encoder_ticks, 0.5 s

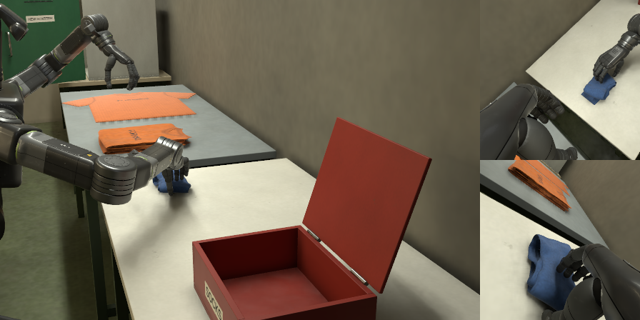R joints 78 47 -81 101 94 -35 -22, 524 -69 14, 12 27 -96, 39 87 30, 59, tips 15 10 124, 21 84 125, 4 84 126, -13 84 122, -27 85 109. L joints 110 59 -64 106 105 -89 29, 439 210 289, -18 -15 -97, -87 48 8, 52, tips 15 -13 124, 21 -80 125, 4 -81 125, -13 -80 122, -28 -83 109. Torso joints 204. Base. Camera 53 -1692 620, 38 87 -30, 92 -40 -1
2938,2580,1128,3193,3117,1649,1795,59,15,10,124,21,84,125,4,84,126,-13,84,122,-27,85,109,3303,2719,1322,3253,3242,1036,2378,52,15,-13,124,21,-80,125,4,-81,125,-13,-80,122,-28,-83,109,204,0,0,2048

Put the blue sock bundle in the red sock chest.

2923,2575,1132,3188,3117,1672,1787,41,15,19,124,21,73,125,4,73,126,-13,74,122,-27,74,109,3303,2719,1322,3253,3242,1036,2377,52,15,-13,124,21,-80,125,4,-81,125,-13,-81,122,-28,-82,109,204,0,0,2048
